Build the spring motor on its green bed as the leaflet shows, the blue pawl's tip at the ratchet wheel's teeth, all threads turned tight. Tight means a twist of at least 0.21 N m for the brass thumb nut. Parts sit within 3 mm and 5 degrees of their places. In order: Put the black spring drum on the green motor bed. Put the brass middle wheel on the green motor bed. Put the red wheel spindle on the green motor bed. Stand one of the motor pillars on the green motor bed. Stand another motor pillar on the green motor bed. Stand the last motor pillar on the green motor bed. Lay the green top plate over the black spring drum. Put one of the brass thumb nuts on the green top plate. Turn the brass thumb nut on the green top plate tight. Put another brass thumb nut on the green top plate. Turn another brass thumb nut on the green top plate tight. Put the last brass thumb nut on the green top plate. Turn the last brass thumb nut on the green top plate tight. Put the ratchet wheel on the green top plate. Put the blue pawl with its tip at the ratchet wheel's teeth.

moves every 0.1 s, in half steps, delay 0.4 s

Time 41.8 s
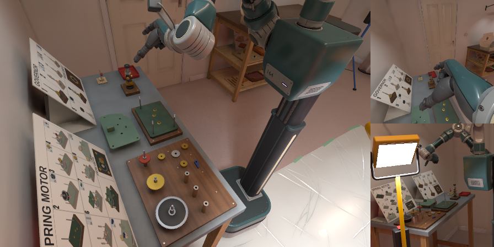C544 R473571395430568523506474596072t515488623i515605624m506543574r490540566l478539560e529506425

R628590402447490426500e465536507
R641568389440494425500e463540508
R651540379437500425500e460546508
R652508372432506423500e460548508
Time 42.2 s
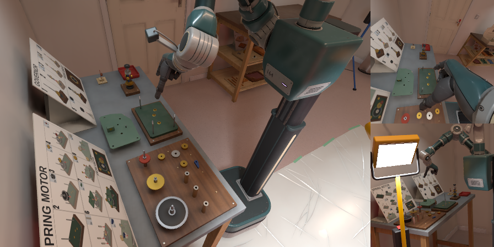C544 R488596381464593497491500600072t515488623i515605624m506543574r490540566l478539560e523511426

R643474369430514423500e460552511
R625440368428524428500e460556514
R597414370431534430500e462560515
R560394379435542432500e462564515
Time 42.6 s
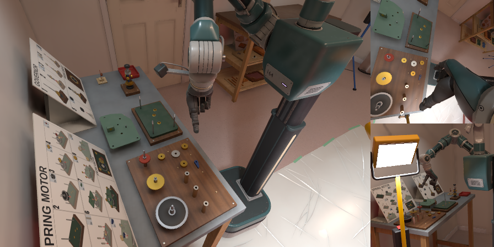C544 R519611357515589457499544590072t515488623i515605624m506543574r490540566l478539560e516519426

R520386390442552433500e465566515
R482388405451562436500e467566518
R449402423461568440500e469574517
R418424443473570442500e472572520
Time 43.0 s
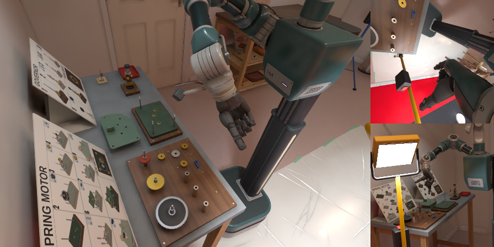C544 R546598328540541418543571556072t515488623i515605624m506543574r490540566l478539560e509529428

R398452463486570443500e476572518
R391482481499570448500e479572518
R394508498512566449500e483568517
R404526511520560452500e487562513
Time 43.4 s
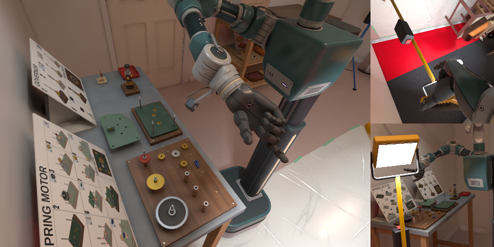C544 R545576308513500401582556511072t515488623i515605624m506543574r490540566l478539560e503541431

R422542524530552453500e491554508
R440550534534542455500e494552506
R460556539538534456500e496546507
R480556545540524458500e494540503
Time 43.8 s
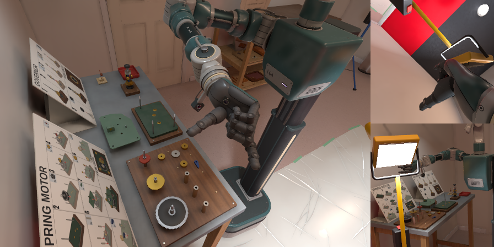C544 R518569302457502410589516458072t515488623i515605624m506543574r490540566l478539560e499554434

R498554549540516461500e499538504
R511550551540508463500e500534500
R522542551538500465500e500528503
R529534552536496468500e501528499
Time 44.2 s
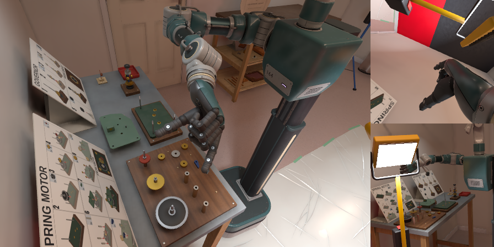C544 R503580309438540433574503433072t515488623i515605624m506543574r490540566l478539560e498565436

R532524550531494472500e501526501
R532518547527490473500e501520501
R531514543524488476500e501520501
R528508537520490480500e501516501
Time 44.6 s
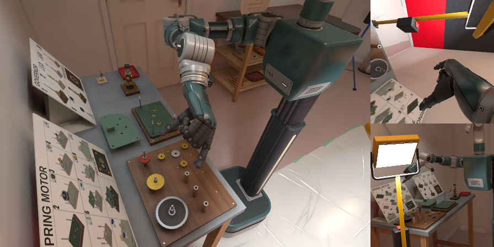C544 R505592321450573453571503429072t515488623i515605624m506543574r490540566l478539560e497572437

R524504530516490485500e501514501
R520502523511492489500e501512501
R514500517507494493500
R508500509504496496500
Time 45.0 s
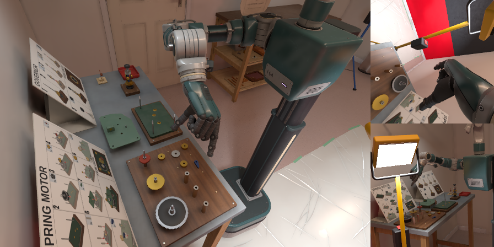C544 R512597332469589466576502435072t515488623i515605624m506543574r490540566l478539560e498577438

R506500503
R504500499501500499500
hold
hold
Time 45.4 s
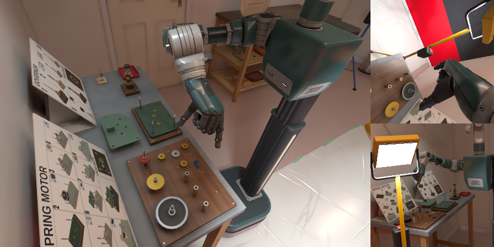C544 R516598337478594472580500439072t515488623i515605624m506543574r490540566l478539560e498579439

hold
hold
R506500497
hold
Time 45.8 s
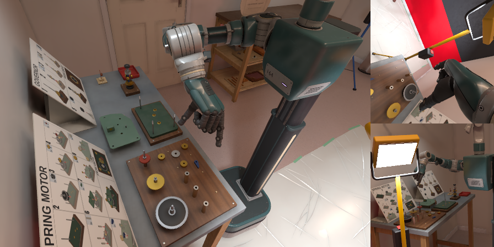C544 R516598338480594473580500440072t515488623i515605624m506543574r490540566l478539560e498579439

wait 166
R497500489t500502501i500492502
R492500477t500508502i500486502
R482500459t500512501i500484501
R473500448t500514501i500488500
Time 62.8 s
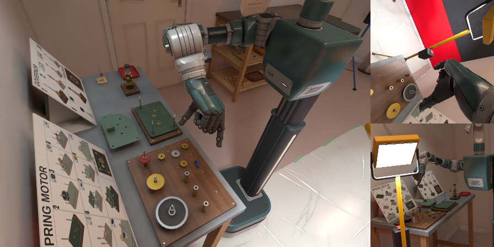C544 R517598338480594473580500440072t515488623i515605624m506543574r490540566l478539560e498579438

R471500445t500510500i500489500
R472502449i500488500
R478520457t500502498i500488500
R482542465t500507499i500488500
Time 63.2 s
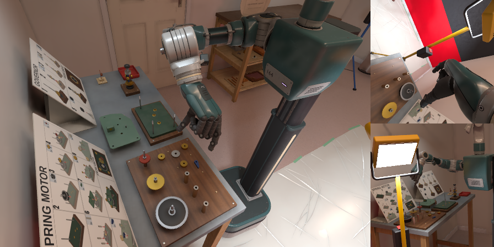C544 R514598334480594473580500440059t515494624i515592626m506543574r490540566l478539560e498579434

R486570472t500511500i500495500
R489588474t500512500i500496500
R489600477t500511500i500498500e513544487
R492602480t500506500i500499500
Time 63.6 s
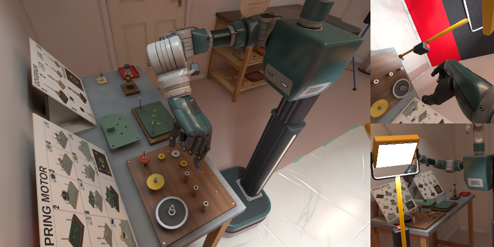C544 R507601322481594474580500440040t515505624i515576625m506543574r490540566l478539560e501578424

R493602484t500509498i501487497m500500499r500500499l500500499
R494602486t500501500i500499500m500501500l501500500
R496602484t500502500i500498500
R494598486t501516497i501488497m500500498r500500498l500500499
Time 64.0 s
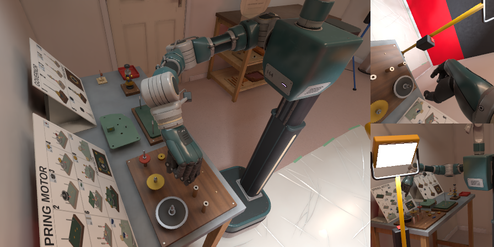C544 R504620317480594473580500440024t515518624i515571626m506543574r490540566l478539560e503586420

R497584492t500501500i499503500m500500501r500500501l500499500
R499568496t500499501m500500501r500500501l500500501e517524489
R501548499l500500501
R503528500
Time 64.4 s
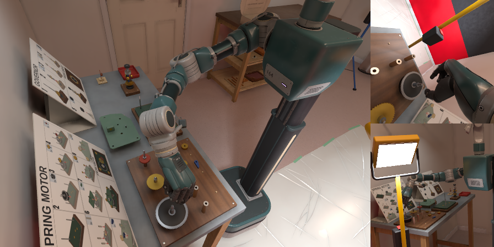C544 R502642313480594473580500440019t515522624i516568625m506544574r490540566l479539560e508597418

R503514500t500499500
R503506500
hold
hold
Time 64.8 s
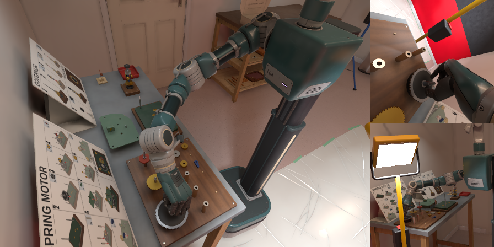C544 R502655312480594473580500440018t515524625i515570625m506544575r490540566l479539560e511603415

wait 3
R501498501
hold
R501498501
hold
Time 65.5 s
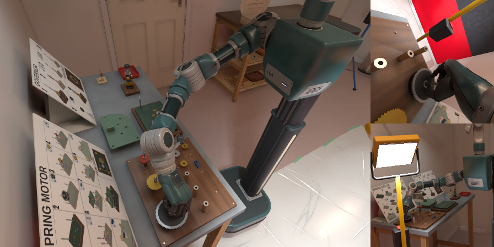C544 R502657312480594473580500440019t515523624i515570625m506544575r490540566l478539560e512604415

hold
R501502499t500503500i500498500
R501504499t500505500i500496500
Rt500505500
Rt500505500i500496500
Rt500504500i500496500
Rt500504500i500496500
Rt499504500i500496500
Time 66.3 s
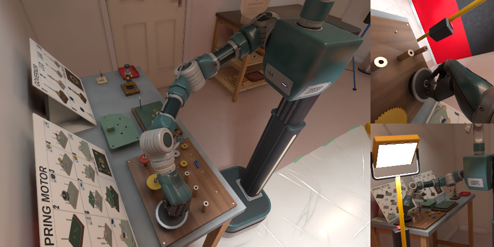C544 R501657312480594473580500440016t515525624i515569625m506544574r490540566l478539560e512604415

Rt499504500i500496500
Rt500499500i501495500
Rt500499500i500495500
Ri500495500
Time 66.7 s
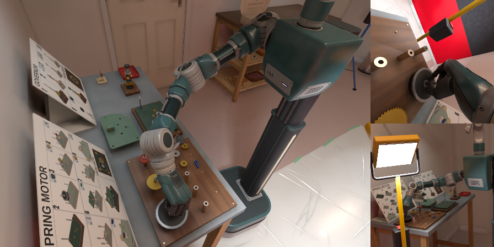C544 R501657312480594473580500440008t515531624i515564625m506544574r490540566l478539560e512604415

Ri500495500
Rt501513496i502489496m500500499r500500499l501500499
Rt502522492i503481491m500500497r500500497l501500497
Rt503527490i505476488
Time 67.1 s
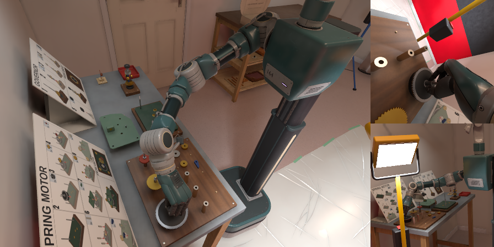C544 R501657312480594473580500440005t515531625i516559626m506544574r490540566l478539560e512604415

R501500501t503526490m500500497r500500497
Rt503526490i505475488m500500497r500500497l501500497
Rm500500497
Rm500500497r500500497
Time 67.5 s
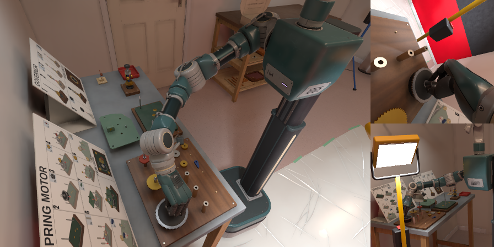C544 R501657312480594473580500440002t515533624i516557625m506544573r490540565l479539559e512604415

Rm500500497r500500497l500500498
hold
Rt502526489m500500497r500501497l500500498
hold
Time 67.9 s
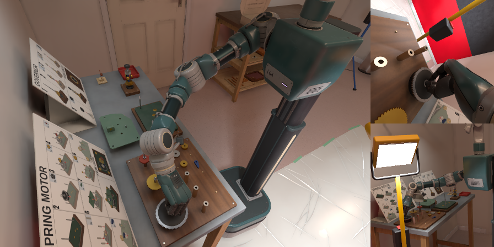C544 R501657312480594473580500440001t515534624i516556625m506544569r490540561l479539555e512604415

hold
R501490501m500500497r499501499l500501499
R503478503
R501460507t503527488i506473486m500501498r500501499
R500444514499502501500t504531486i506470484r500501499l500501499
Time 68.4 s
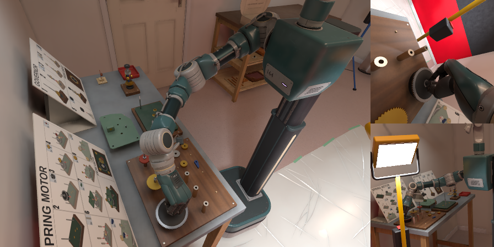C544 R501657312480594473580500440001t515534624i516557625m506544565r490541557l479539552e512604415

R498426527t504533484i507468482
R498418535500504500500r500502499l500501499
R496412544500504500500e469462545
R493416552500506500500e470462552
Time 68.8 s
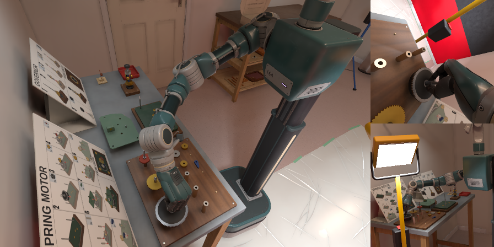C544 R501652313480594473580500440001t515534624i516557625m506545563r490541557l478540552e511603416

R490428564500506500500e474472562
R490448572501506499500e480482568
R490468569501506499500e487492564
R490480558500506500500e493496555
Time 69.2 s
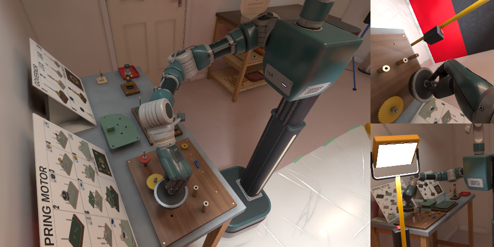C544 R500638320479594473579500438001t515535624i516557625m506545563r490543556l478541551e505597425

R494492548500504500500e497502545
R497496542500504500500e498502541
R496498549500504500500e498498549
R491496562500506500500e501500561
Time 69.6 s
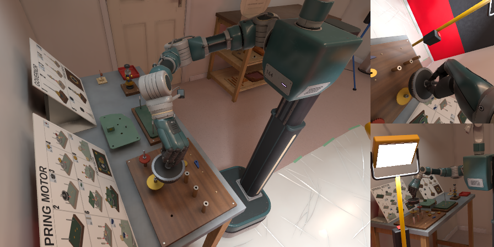C544 R497627336478594475575500434001t515535624i516557625m506545563r490543556l478541551e501593439

R487496581501508499500e507504575
R485496590501510499500e511500585
R485496596501510501500e515496589
R485496599501510501500e521494592
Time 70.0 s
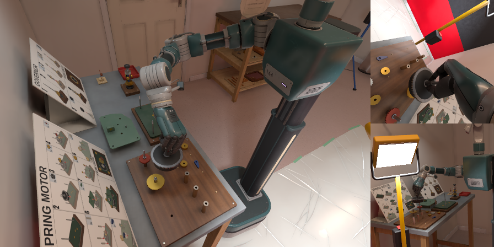C544 R495627346477594475573500432001t515535624i516557625m506545563r490543556l478541551e500593450

R485496599500510500500e526490592
R484496598500510500500
R484496598501512499500
R484496600501512499500
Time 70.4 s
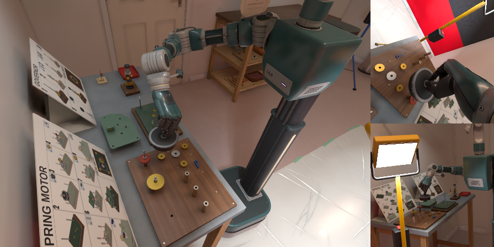C544 R491627366475594477568500427001t515535624i516557625m506545563r490543556l478541551e502593468

R485498599500512500500
R485498596501510501500
R485502588503510500500
R487510575501510499500
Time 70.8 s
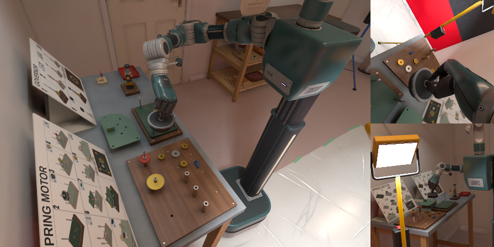C544 R487627387474594479562500421001t515535624i516557625m506545563r490543556l478541551e509591487

R493522552500508500500
R498532533
R501546516e511500511
R501556504
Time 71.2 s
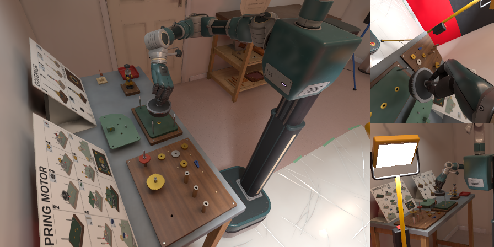C544 R483628408472594482555500417001t514535624i516557625m506545563r490543556l478541551e519588503

R503558500
R504552499
R504534499
R504518499t506532484i507469482
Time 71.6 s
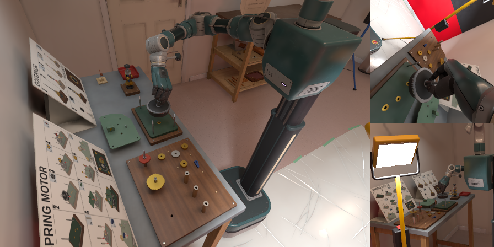C544 R482635414472594482553500415001t514535624i516557625m506545563r490543556l478541551e524587509

R504506499
R504502499
hold
hold
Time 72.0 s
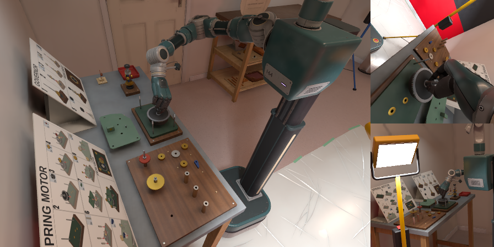C544 R482647414472594482553500415001t514535624i516557625m506545563r490543556l478541551e525591508

hold
hold
hold
hold
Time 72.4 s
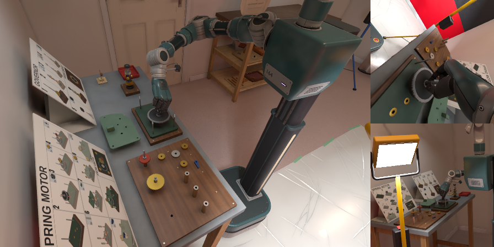C544 R482648414472594482553500415001t515535624i516556625m506545563r490543556l478541551e525591508

R503494497
hold
hold
hold
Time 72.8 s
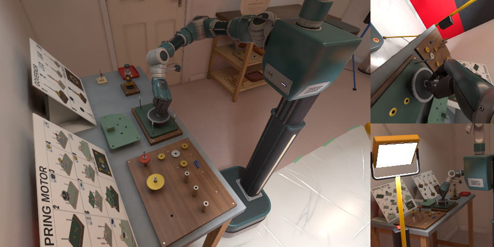C544 R482648414472594482553500415001t515535624i516556625m506545563r490543556l478541551e525591508

R504496499
R504498499499500499500
R504498499497500497500
R503500500
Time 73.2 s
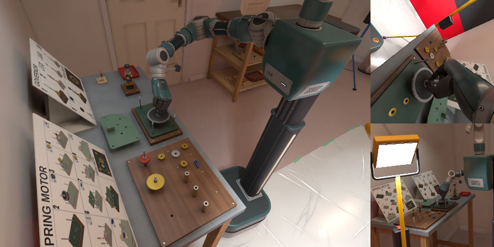C544 R482648414472594482553500415001t515535624i516556625m506545563r490543556l478541551e525591508

R503502500
R503506500
R504506499
R504506499
